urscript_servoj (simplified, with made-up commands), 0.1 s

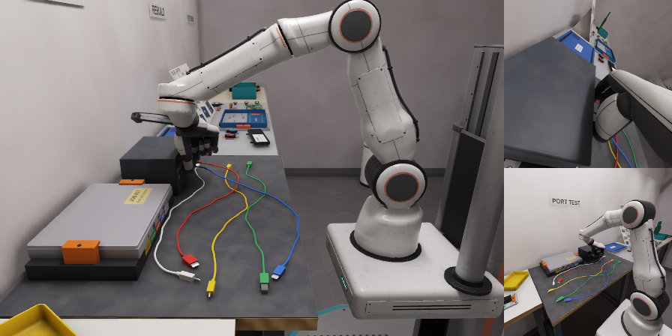R joints 6 15 103 -73 85 88, 566 -226 38, -1 -14 -99, -15 -98 14, 0, tips 23 53 154, 25 85 157, 9 64 89, -15 61 80, -31 59 73. Torso joints 314. Base. Camera 411 782 417, -2 -94 -35, -100 2 0
servoj([0.1105, 0.2636, 1.7941, -1.2719, 1.4904, 1.5344])
rq_move(255)
set_thumb([0.023, 0.053, 0.154])
set_index([0.025, 0.085, 0.157])
set_middle([0.009, 0.064, 0.089])
set_ring([-0.015, 0.061, 0.080])
set_little([-0.031, 0.059, 0.073])
set_torso([0.314])
set_base([0.000, 0.000, 0.0000])

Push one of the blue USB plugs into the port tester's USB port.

servoj([0.1076, 0.2595, 1.7946, -1.2767, 1.4997, 1.5221])
rq_move(251)
set_thumb([0.023, 0.051, 0.154])
set_index([0.025, 0.087, 0.157])
set_middle([0.009, 0.063, 0.090])
set_ring([-0.015, 0.061, 0.079])
set_little([-0.030, 0.059, 0.073])
set_base([0.000, 0.000, 0.0001])
